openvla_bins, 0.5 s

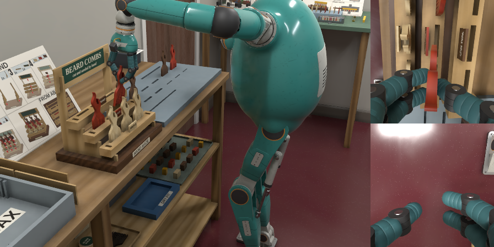R 475 58 2423, -1 89 45, -38 41 -83, 21, tips 0 -20 146, 12 18 146, -12 18 146. L -205 -148 1467, -13 90 42, -91 -27 30, 2, tips 0 10 145, 12 -9 146, -12 -9 146. Base. Camera 1586, -1 -90 -43

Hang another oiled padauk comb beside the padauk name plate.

128 128 128 128 128 128 43 128 128 128 128 128 128 128 128 128 115 152 118 127 128 129 0 128 128 128 128 128 128 128 128 128 128 128 128
